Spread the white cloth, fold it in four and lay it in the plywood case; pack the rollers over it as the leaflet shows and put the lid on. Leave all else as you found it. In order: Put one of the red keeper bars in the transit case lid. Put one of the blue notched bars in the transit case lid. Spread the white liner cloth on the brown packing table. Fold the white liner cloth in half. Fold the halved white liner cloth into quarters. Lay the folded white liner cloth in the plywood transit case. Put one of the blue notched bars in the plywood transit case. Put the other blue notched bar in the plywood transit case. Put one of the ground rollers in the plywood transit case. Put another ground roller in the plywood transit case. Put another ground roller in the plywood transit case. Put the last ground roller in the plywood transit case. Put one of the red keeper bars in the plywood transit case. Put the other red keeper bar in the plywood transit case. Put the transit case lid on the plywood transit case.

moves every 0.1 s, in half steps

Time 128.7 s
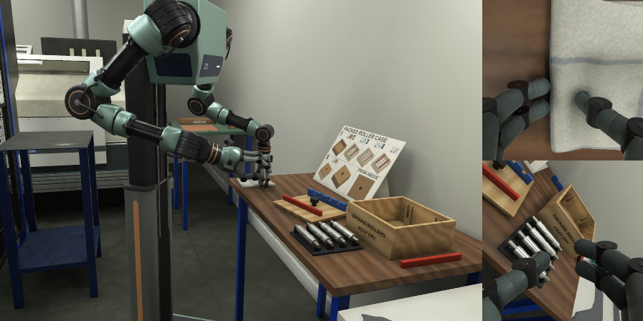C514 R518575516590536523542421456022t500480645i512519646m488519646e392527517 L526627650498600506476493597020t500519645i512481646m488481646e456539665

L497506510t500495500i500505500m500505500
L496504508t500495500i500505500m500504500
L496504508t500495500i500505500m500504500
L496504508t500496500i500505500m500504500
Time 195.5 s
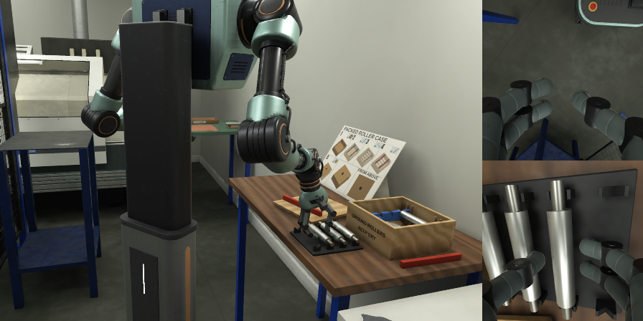C514 R564621515528596508408529472032t500475645i512524647m488524646e512537444 L439597612500600500446500416018t500518645i512483647m488483647e386545553

R503518501
R500504500
hold
Rt500504500i500496500m500496500
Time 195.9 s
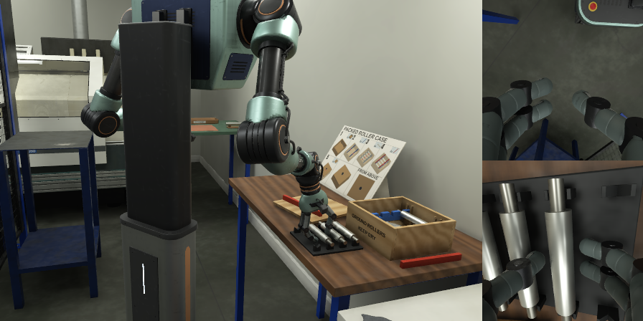C514 R564623515528596508408529472032t500475645i512524647m488524646e512538445 L439597612500600500446500416018t500518645i512483647m488483647e386545553

Ri500495500m500495500
Rt500505500i500495500
Rt500504500i500495500m500495500
Rt500504500i500495500m500495500
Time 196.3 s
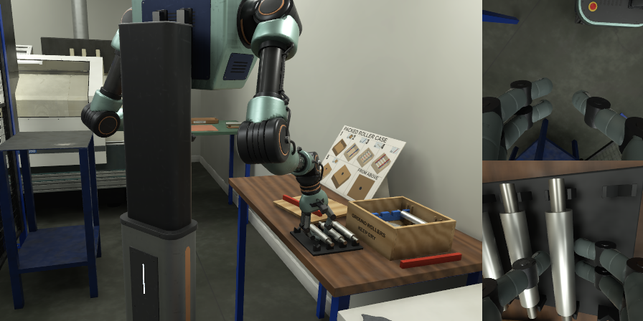C514 R564623515528596508408529472021t500480645i512518647m488518647e512538445 L439597612500600500446500416018t500518645i512483647m488483647e386545553

Rt500504500i500495500m500495500
Rt500505498i500496498m500496498
Rt500518492i500486494m500487494
Rt500528485i500478490m500478490
Rt500531482i500475488m500476489
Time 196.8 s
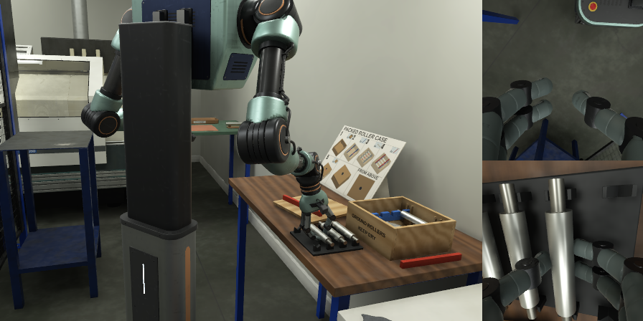C514 R564623515528596508408529472016t500483644i512516646m488516646e512538445 L439597612500600500446500416018t500518645i512483647m488483647e386545553

Rm500476489
hold
Rt500529484i500475488
hold
hold
